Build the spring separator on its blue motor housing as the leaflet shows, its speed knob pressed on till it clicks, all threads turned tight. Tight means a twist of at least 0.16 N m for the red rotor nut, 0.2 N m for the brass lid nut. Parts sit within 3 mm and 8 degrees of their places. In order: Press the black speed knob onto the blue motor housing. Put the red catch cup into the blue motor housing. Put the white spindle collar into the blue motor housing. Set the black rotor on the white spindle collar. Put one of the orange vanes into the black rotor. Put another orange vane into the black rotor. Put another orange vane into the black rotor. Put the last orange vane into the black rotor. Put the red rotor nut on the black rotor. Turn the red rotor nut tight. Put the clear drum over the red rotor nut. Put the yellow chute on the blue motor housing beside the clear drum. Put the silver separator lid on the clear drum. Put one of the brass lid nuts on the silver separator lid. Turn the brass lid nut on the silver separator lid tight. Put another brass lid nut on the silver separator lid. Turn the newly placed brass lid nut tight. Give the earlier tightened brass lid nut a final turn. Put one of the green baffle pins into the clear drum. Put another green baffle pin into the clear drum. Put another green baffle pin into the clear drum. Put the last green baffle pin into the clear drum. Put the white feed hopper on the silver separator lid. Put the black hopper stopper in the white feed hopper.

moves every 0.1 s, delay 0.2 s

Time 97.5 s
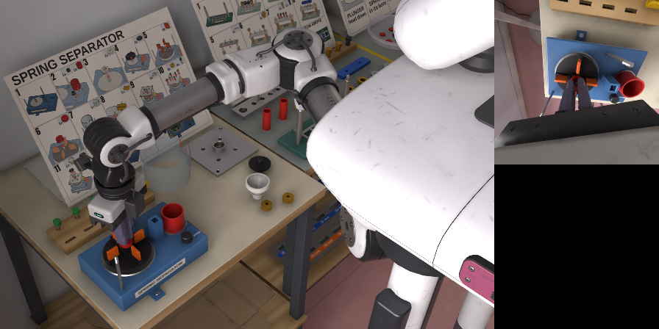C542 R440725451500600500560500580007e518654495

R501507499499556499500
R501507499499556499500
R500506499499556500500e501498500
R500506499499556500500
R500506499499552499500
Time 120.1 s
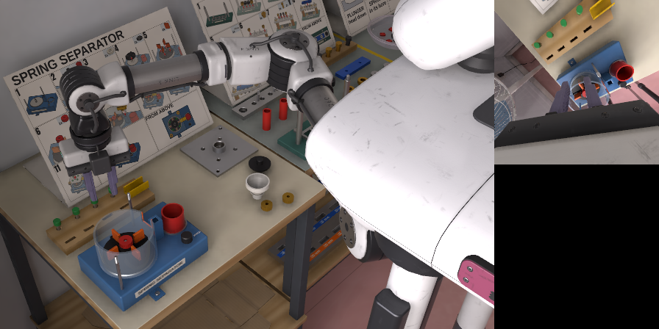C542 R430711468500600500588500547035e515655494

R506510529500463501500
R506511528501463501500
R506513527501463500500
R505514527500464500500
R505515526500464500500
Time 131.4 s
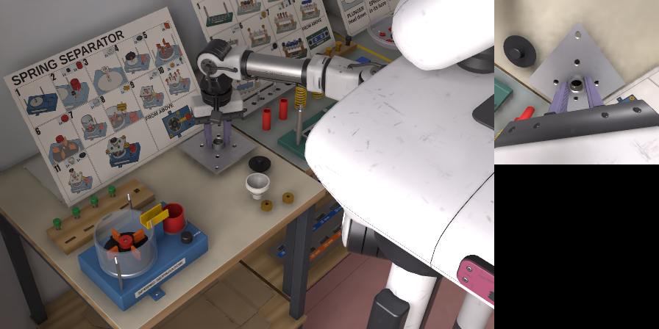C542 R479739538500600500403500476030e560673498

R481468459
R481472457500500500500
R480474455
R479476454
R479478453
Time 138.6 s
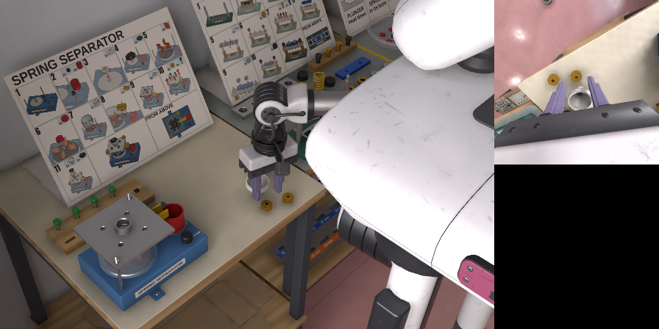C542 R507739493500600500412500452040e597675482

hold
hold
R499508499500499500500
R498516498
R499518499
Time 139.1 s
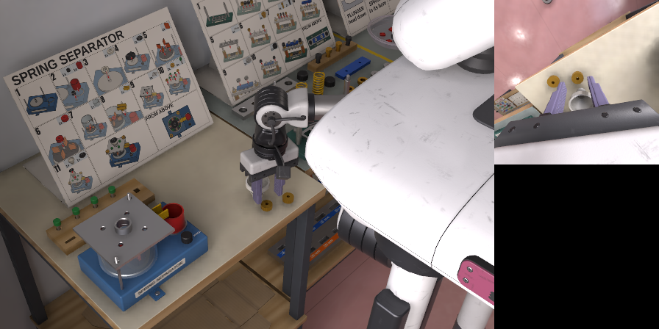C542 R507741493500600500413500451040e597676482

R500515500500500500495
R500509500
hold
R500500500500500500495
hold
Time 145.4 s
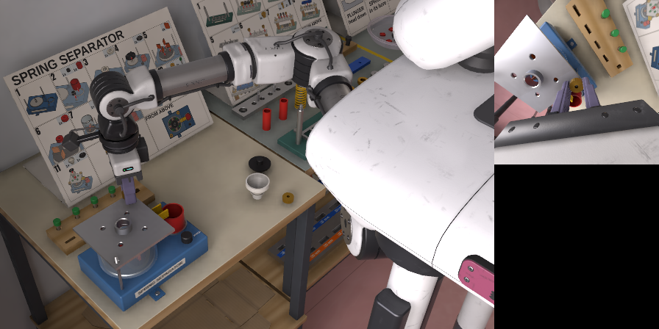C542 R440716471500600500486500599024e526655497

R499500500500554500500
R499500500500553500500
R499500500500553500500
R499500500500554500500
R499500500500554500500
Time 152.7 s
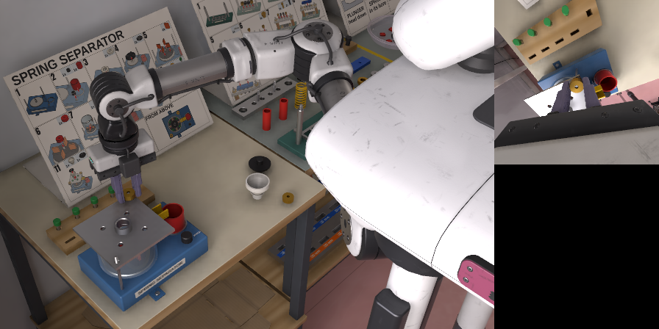C542 R440717471500600500594500534024e526650496

R499499500500554500500
R499499500500554500500
R499499500500551500510
R499499500500533500506
R499499500500510500500
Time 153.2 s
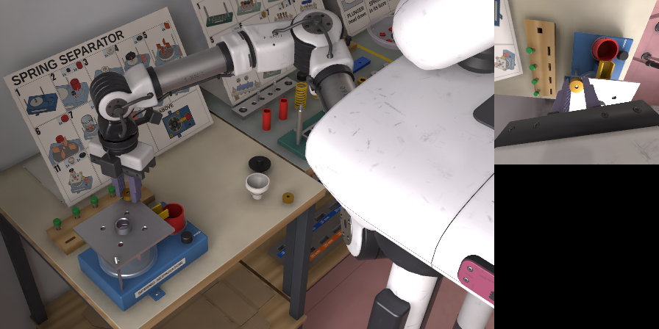C542 R440717471500600500579500438024e526644495

R499499500500481500500
R499499500500457500500e500511503
R500500500500447500500
R501500500500446500500
R501500499500445500500
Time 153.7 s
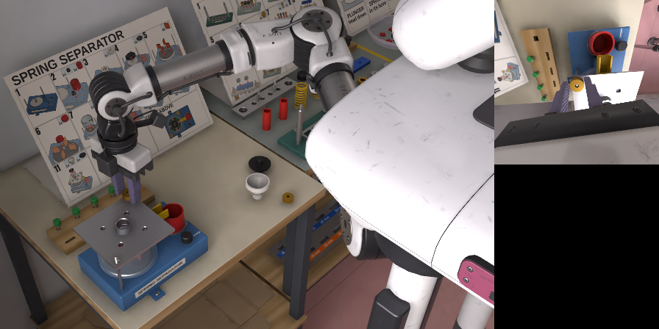C542 R440716471500600500590500457030e526647495

R500500500500445500500
R500501500500446500500
R500501500500446500500
R500500500500445500500
R500500500500445500500
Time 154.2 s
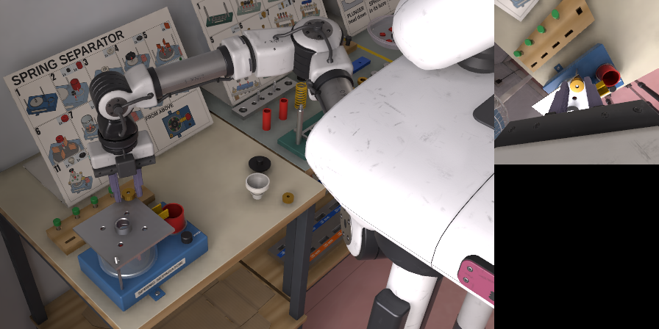C542 R440717471500600500585500553030e526651496

R500500500500446500500
R500500500500446501500e501512502
R500500500500445501500
R500500500500445500500
R500500500500446500500
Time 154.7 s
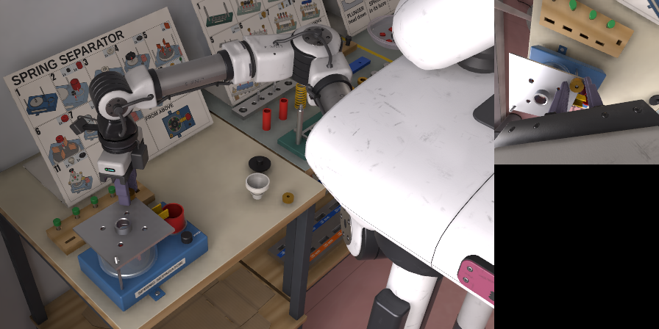C542 R440717471500600500500500600030e527656497

R500500500500446500500
R500500500500446500500
R500500500500445500500
R500500500500445500500
R500500500500446500500
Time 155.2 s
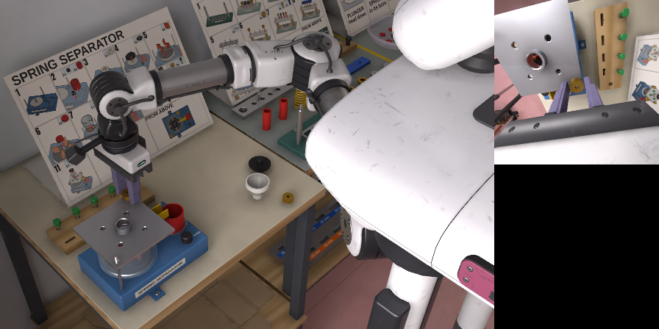C542 R440716471500600500415500553030e526659497

R500500500500446500500
R500500500500445501500
R500500500500445501500
R500500500500446500500
R500500500501446500500
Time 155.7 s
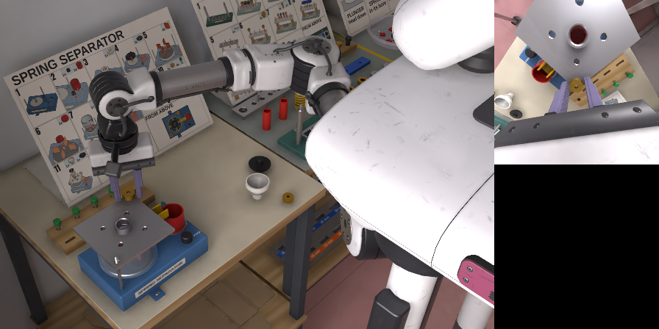C542 R440716471500600500406500465030e526660498

R500501500500445500500
R501501500500445500500e499506500
R500500500500449500488
R500499500500467500500
R500499500500487500500
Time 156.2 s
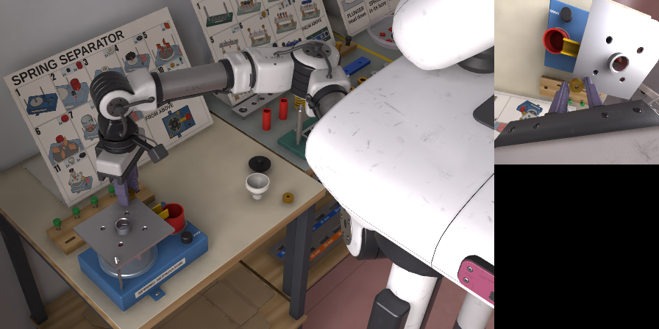C542 R440717471500600500490500401030e526663498

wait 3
R500500500500500500492
hold
hold
R500500500500522500500
R500500500500545500500
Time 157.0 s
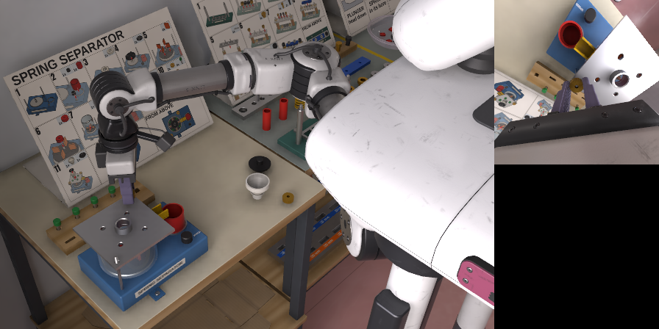C542 R440716471500600500510500401023e526663498

R500500500500554500500
R500500500500554500500e500499500
R500500500500554500500
R500500500500555499500
R500500500500555499500
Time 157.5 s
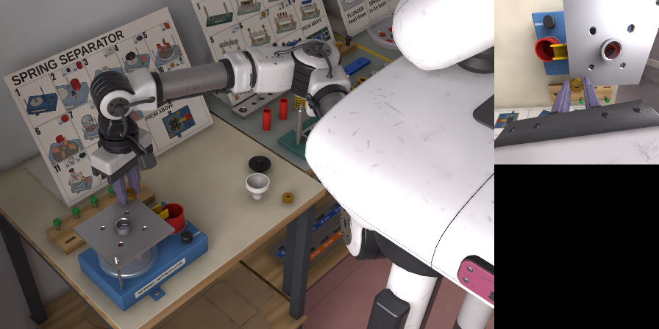C542 R440716471500600500434500425023e526662498

R500500500500554500500
R500500500500554500500
R500500500500555500500
R500500500500555500500e501498500
R500500500500554500500
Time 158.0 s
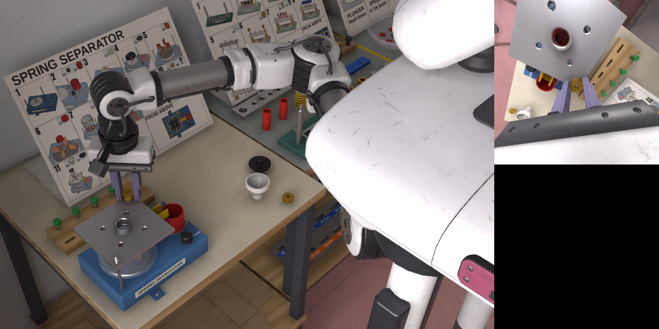C542 R440716471500600500404500526023e526659497

R500500500500554500500
R500500500500555500500
R500500500500555500500
R500500500500554500500
R500500500499554500500
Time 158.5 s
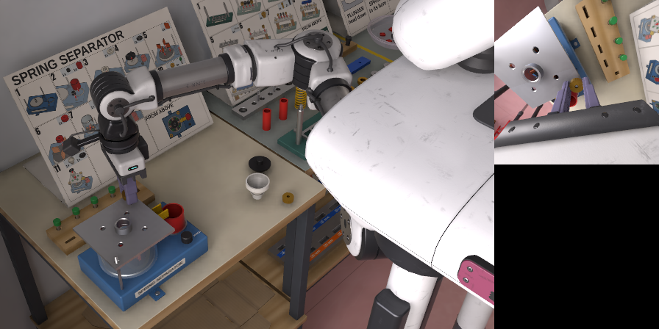C542 R440717471500600500471500596023e527656497

R500500500499555500500
R500500500500555500500
R499500500500555500500e499496499
R499500500500554500500
R499499500499554500500
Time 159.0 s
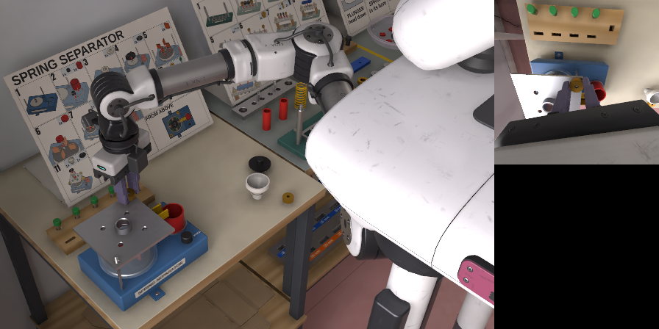C542 R440717471500600500558500581023e527653497

R499499500499555500500
R499499500500555500500
R499499500500554500500
R499499500500554500500
R499499500500554500500
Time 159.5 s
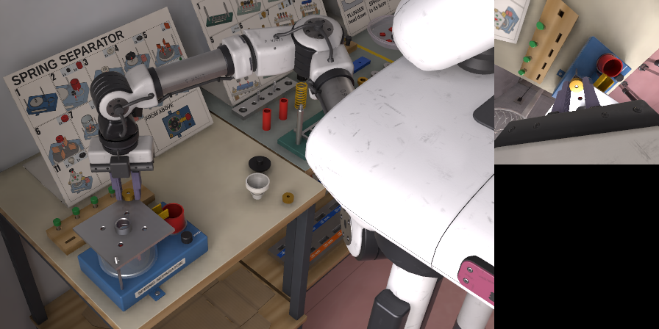C542 R440717471500600500599500484023e526648496

R499499500500551500510e499492498
R499499500500533500507
R499499500500510500500
R500499500500481500500
R500500500500458500500
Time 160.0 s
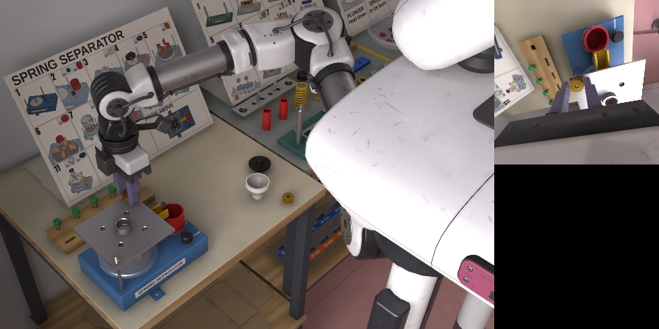C542 R440716471500600500566500425030e526644495

R500500500500447500500
R500500499500445500500
R501501500500445500500
R500501500501445500500
R500500500500446500500
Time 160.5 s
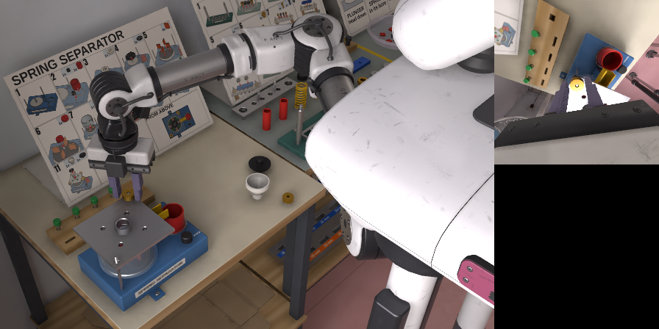C542 R440716471500600500600500506030e526649496

R500500500500446500500
R500500501500446500500e500511502
R500500500500445500500
R500500500500445500500
R500500500500446501500
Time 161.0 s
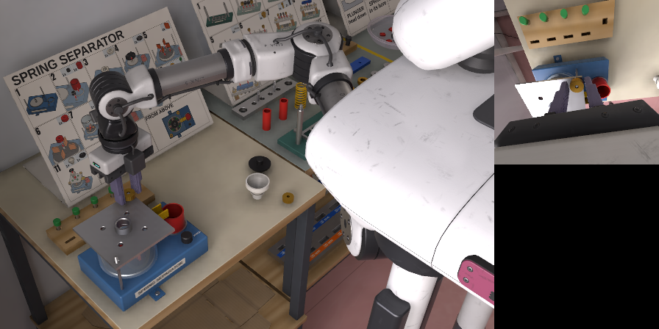C542 R440716471500600500548500588030e526654497

R500500500500446501500
R500500500500445500500
R500500500500445500500
R500500500500446500500
R501500500500446500500
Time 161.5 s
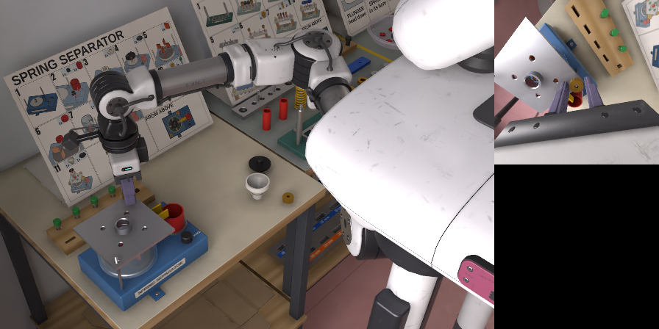C542 R440716471500600500451500587030e526657497

R500500500500445500500
R500500500500445500500
R500500500500446501500
R500500500500446501500
R500500500500445500500e498507500
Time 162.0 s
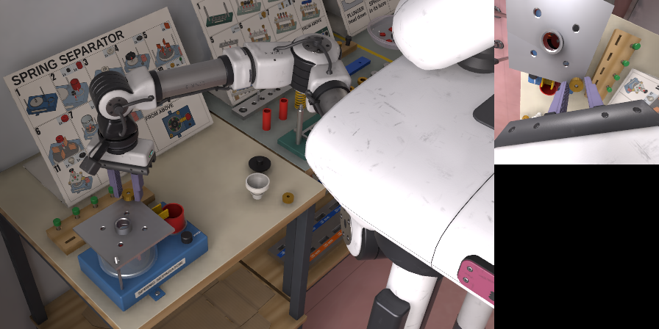C542 R440716471500600500400500504030e526659498

R500500500500445500500
R500501500500446500500
R500500500501446500500
R500500500501446500500
R500500500500445500500
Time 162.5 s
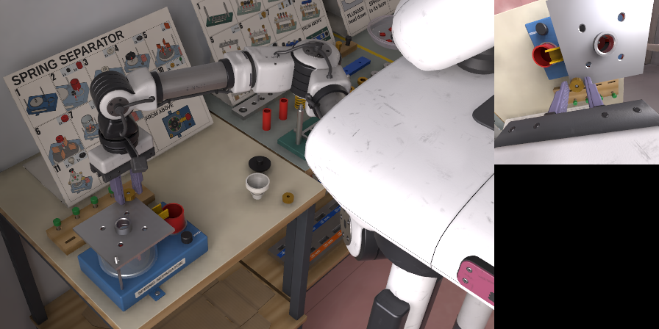C542 R440716471500600500443500418030e526662498

R500500500500449500488
R500500500500467500500
R500500500500486500500
hold
hold
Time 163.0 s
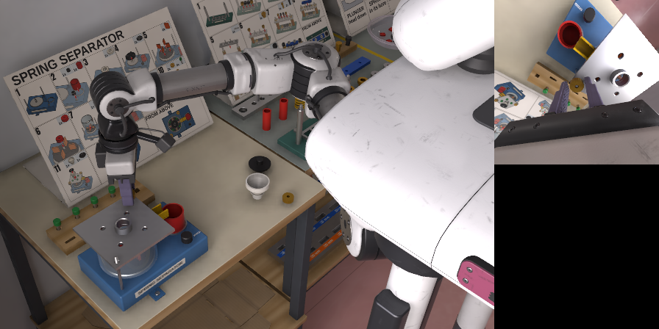C542 R440716471500600500510500400030e526663498

hold
hold
R500500500500500500492
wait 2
R500500500500523500500
R500500500500545500500
R500500500500554500500e500500500
R500500500500554500500
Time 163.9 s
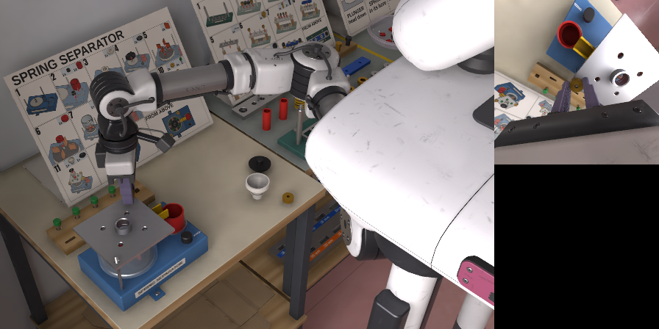C542 R440716471500600500498500400023e526663498

R500500500500555500500
R500500500500555500500
R500500500500555500500
R500500500500554500500
R500500500499554500500
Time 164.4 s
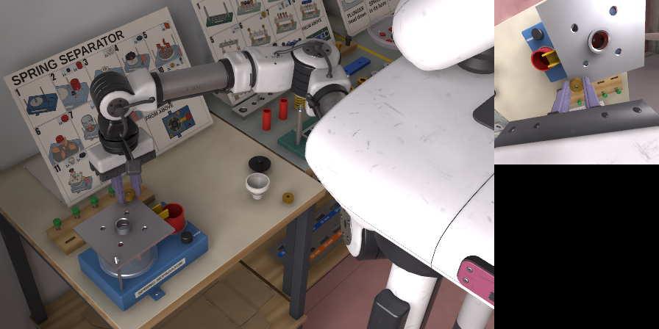C542 R440717471500600500410500457023e526661498

R500500500499555500500
R500500500500555500500e500498500
R500500500500554500500
R500499500500554500500
R500499500500555500500
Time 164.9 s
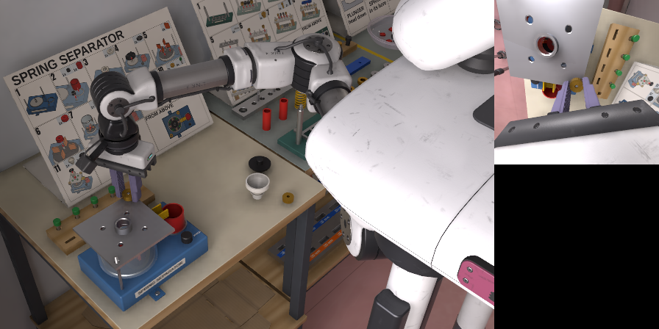C542 R440717471500600500416500554023e527659498

R500499500500555500500
R500499500499555500500
R500499500499555500500
R499499500500554500500
R499499500500554500500
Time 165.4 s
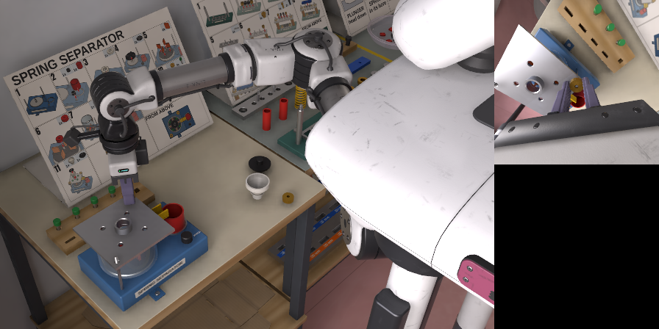C542 R440717471500600500491500600023e527656497

R499499500500555500500
R499499500500555500500e499496499
R499499500500554500500
R499499500499554500500
R499499500499555500500
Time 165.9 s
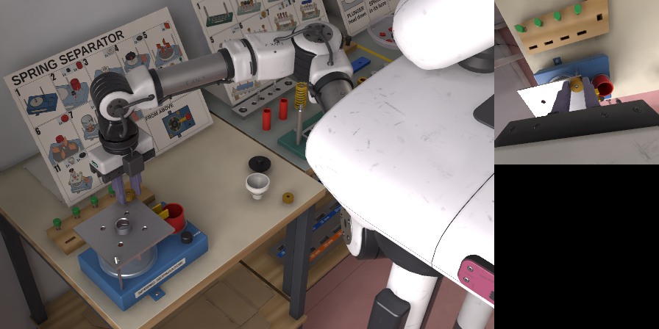C542 R440717471500600501585500552023e526652496

R499499500500555500500
R499499500500555500500
R499499500500554500500
R499499500500551500510
R499499500500533500507
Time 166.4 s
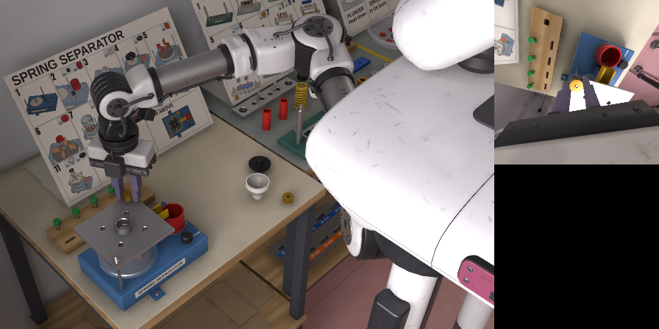C542 R440717471500600500589500455023e526646495

R499499500500510500500
R499499500500482500500
R500500500500461500500e500511503
R500500500500452500500
R500500500500450500500
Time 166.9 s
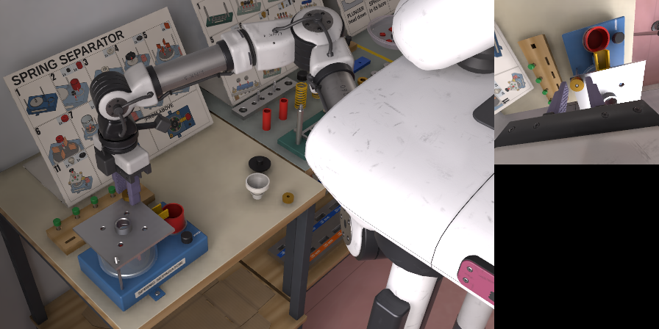C542 R440716471500600500573500432030e526645495

R501500500501450500500
R501500499500450500500
R500500500500450500500
R500500501500450500500
R500500500500450500500
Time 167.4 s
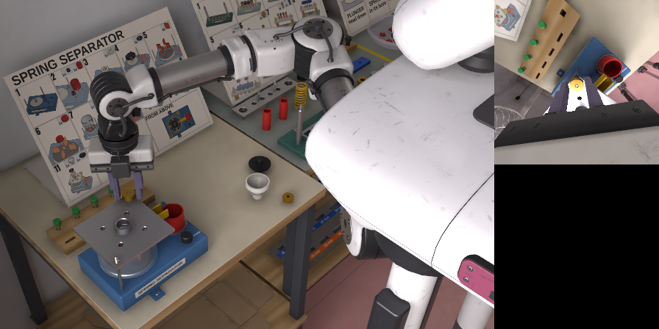C542 R440716470500600500599500516030e526650496

R500500500500453500488
R500500500500470500500
R500500500500488500500
hold
hold
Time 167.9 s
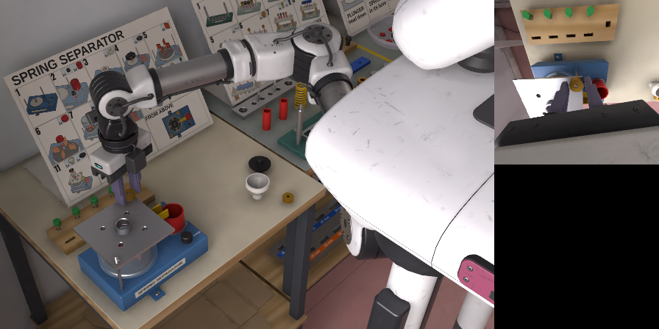C542 R440716471500600500555500584024e526653497

hold
R500500500500500500490
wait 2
R500500500500520500500e500501500
R500500500500541500500
R500500500500550500500
R500500499500551500500
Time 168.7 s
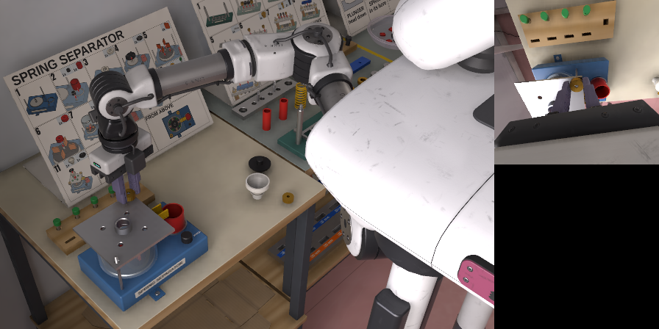C542 R440716471500600500576500565024e526653497

R500500499500551500500
R500500499500550500500
R499500499500550500500
R499500499500550500500e498493498
R499500499500550500500
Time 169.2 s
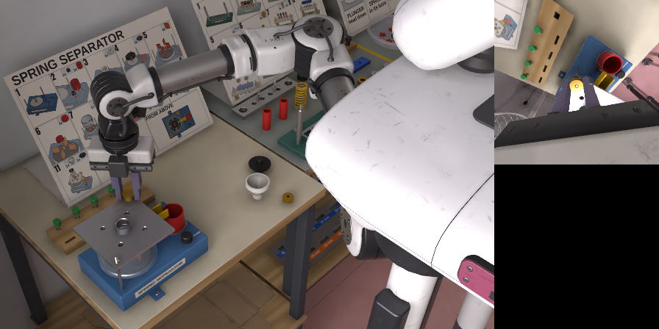C542 R440716471500600500597500477024e526648496

R499500499500547500500
R499500499500530500500
R499500499500511500500
hold
hold
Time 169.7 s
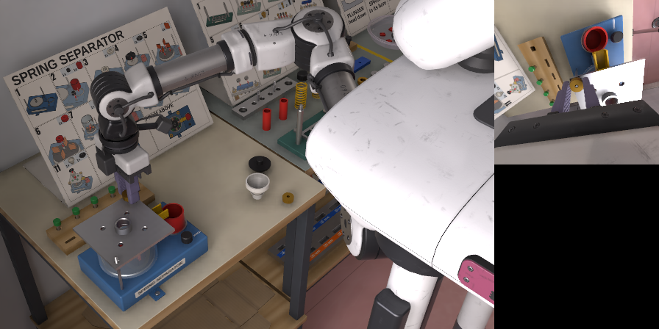C542 R440716471500600501564500423024e526645495

R499500499500500500510
R499500499499500500509
hold
R499500500500499500500
R500498501
R501490501500497500500
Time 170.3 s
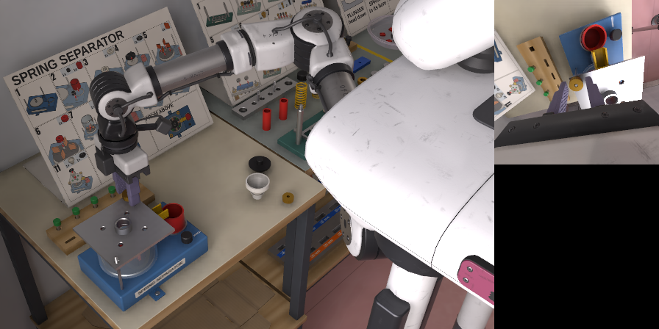C542 R440717470500600500564500423033e526645495

R504483502500494500508
R515483505500484500500
R527489510500474500500
R537497514500467500500
R542503516500463500500e544511506
